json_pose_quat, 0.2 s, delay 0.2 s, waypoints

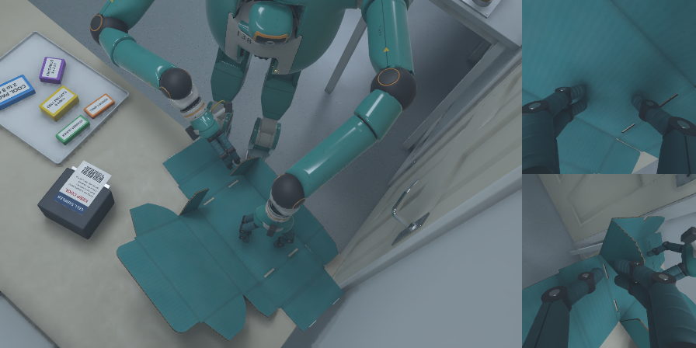R 458 15 906, 29 71 -65, 55 43 72, 13, tips 0 -16 146, 12 15 147, -12 14 146. L 620 150 870, 14 -3 -99, -2 100 -3, 59, tips 0 39 145, 12 -37 146, -12 -37 146. Base. Camera 1000 54 1963, -45 4 -89, -25 95 17
{"right": {"position": [0.458, 0.015, 0.906], "rotation": [0.008, 0.330, 0.845, 0.420], "gripper": 0.013, "thumb": [0.000, -0.016, 0.146], "index": [0.012, 0.015, 0.147], "middle": [-0.012, 0.014, 0.146]}, "left": {"position": [0.620, 0.150, 0.870], "rotation": [0.071, -0.010, 0.997, -0.015], "gripper": 0.059, "thumb": [0.000, 0.039, 0.145], "index": [0.012, -0.037, 0.146], "middle": [-0.012, -0.037, 0.146]}, "base": [0.000, 0.000, 0.000]}

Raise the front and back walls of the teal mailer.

{"right": {"position": [0.478, -0.026, 0.899], "rotation": [-0.093, 0.502, 0.759, 0.404], "gripper": 0.014, "thumb": [0.000, -0.015, 0.146]}, "left": {"position": [0.620, 0.151, 0.861], "rotation": [0.066, -0.008, 0.998, -0.022], "gripper": 0.063, "thumb": [0.000, 0.041, 0.146], "index": [0.012, -0.040, 0.147]}}
